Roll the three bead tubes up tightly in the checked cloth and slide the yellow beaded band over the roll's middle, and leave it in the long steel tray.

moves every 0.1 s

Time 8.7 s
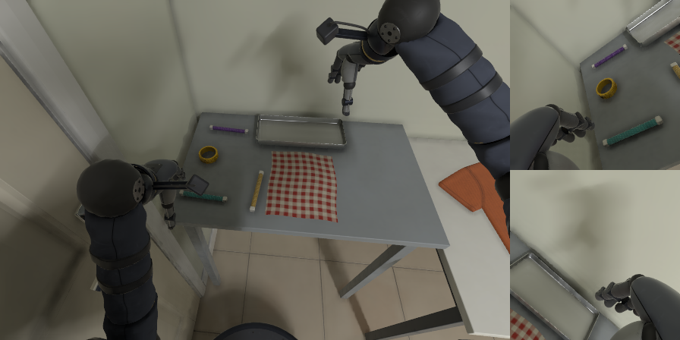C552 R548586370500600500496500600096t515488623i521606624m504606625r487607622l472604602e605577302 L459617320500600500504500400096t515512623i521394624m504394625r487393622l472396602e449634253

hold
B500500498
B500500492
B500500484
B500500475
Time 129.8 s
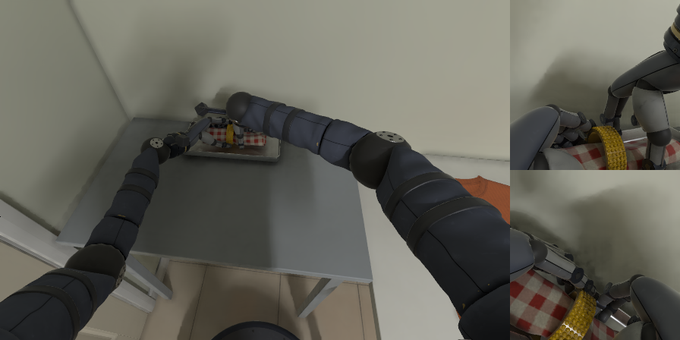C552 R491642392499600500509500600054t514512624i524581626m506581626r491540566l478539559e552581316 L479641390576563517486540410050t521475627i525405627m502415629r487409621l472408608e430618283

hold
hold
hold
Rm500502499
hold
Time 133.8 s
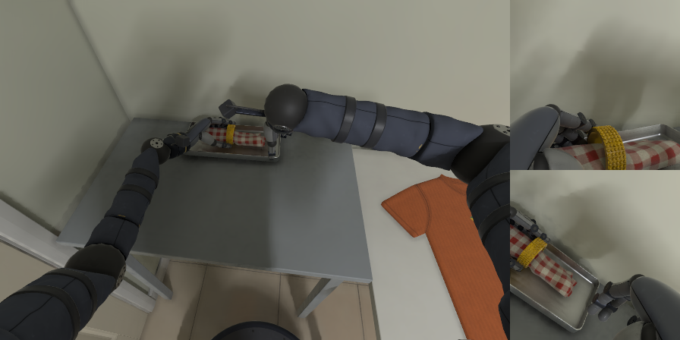C552 R512616359499600500509500600056t515511624i524582626m507583625r491540566l478539559e589574313 L479642390576563517486541410053t520475627i525402627m502413630r487408621l473408608e430618283

Lt498513498i499505501m500487499
Lt500515498i499506501m500487499
Lt500519497i499502500m500499500
Lt500521497i500502501m500505501
L500502499t499516498i500504501
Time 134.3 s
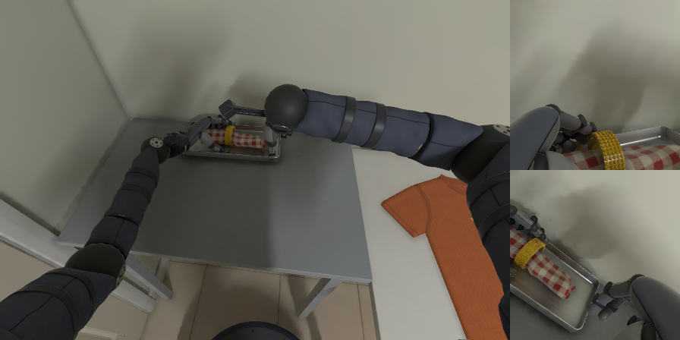C552 R512616359499600500509500600056t515511624i524582626m507583625r491540566l478539559e588574313 L479641391576563517486541410075t523496624i524409628m502404630r487407621l473409608e430618283

Lt498511498i501499500m500504500
Li501493499
Li501489497
Li501489497
hold
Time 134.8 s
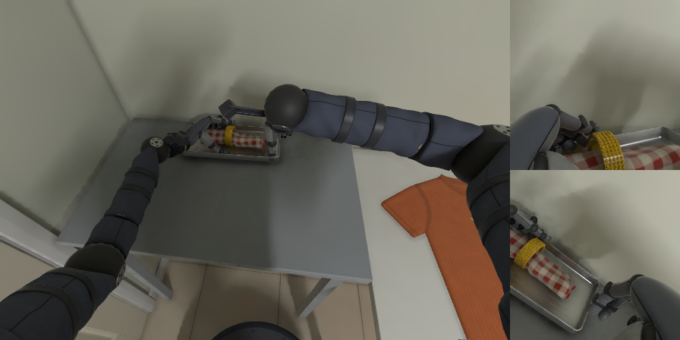C552 R512616359499600500509500600056t515511624i524582626m507583625r491540566l478539559e588574313 L479641391576563516486540410080t524500623i525402627m502407629r487407621l473408608e430618283

Li500496499
Li500498499
L500500500i500499500
L500494501500500500500i500501500
L497481502i500504501
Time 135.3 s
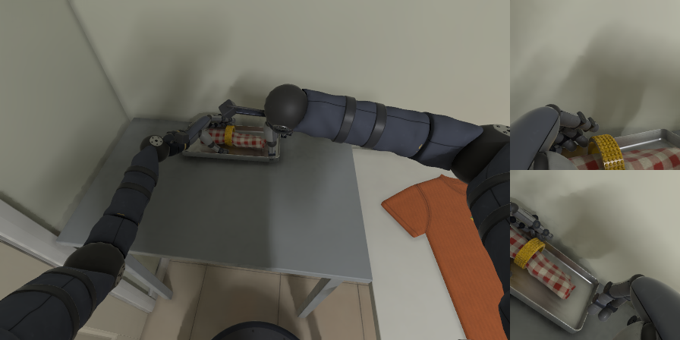C552 R512616359499600500509500600056t515511624i524582626m507583625r491540566l478539559e588574312 L479639391576563516486540409085t521503623i525400626m502407629r487407621l473408608e430618283

L493465502t499504499i500503501
L490459495i498500500m501499498
L488461485i497496499m501497498
L487465476i497494498m501497498
L487470469m501498498
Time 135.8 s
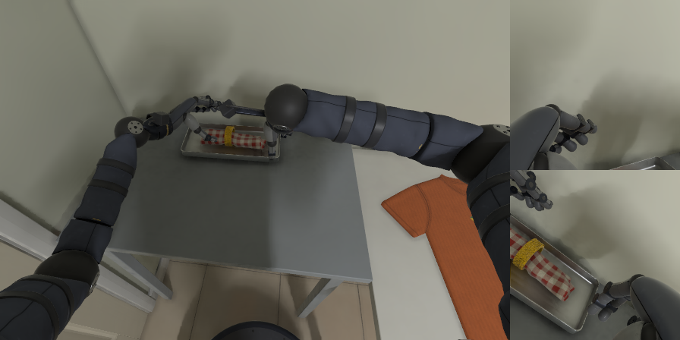C552 R512616359499600500509500600056t515511624i524582626m507583625r491540566l478539559e589574313 L473618384576563517486540410090t521506622i522399626m503404627r487407621l473408608e420617280

L487473465i499496499
L487474465
L489476469
L492482476m500500499
L495489485
